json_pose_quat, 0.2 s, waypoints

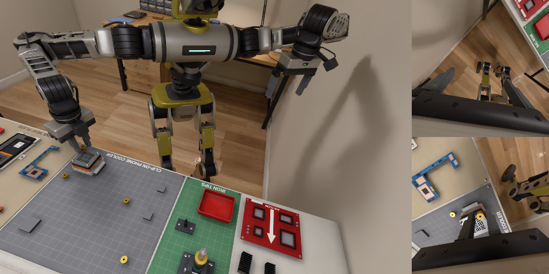R 238 -406 65, 0 0 -100, -68 74 0, 25. L 319 231 261, 0 0 -100, -1 -100 0, 110. Base. Camera 741 -228 571, -64 31 -70, 32 94 13
{"right": {"position": [0.238, -0.406, 0.065], "rotation": [0.001, -0.363, 0.932, -0.001], "gripper": 0.025}, "left": {"position": [0.319, 0.231, 0.261], "rotation": [0.001, 1.000, -0.004, 0.000], "gripper": 0.110}, "base": [0.000, 0.000, 0.000]}

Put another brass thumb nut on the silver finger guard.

{"right": {"position": [0.238, -0.406, 0.073], "rotation": [0.001, -0.421, 0.907, -0.001]}, "left": {"position": [0.319, 0.231, 0.260]}}
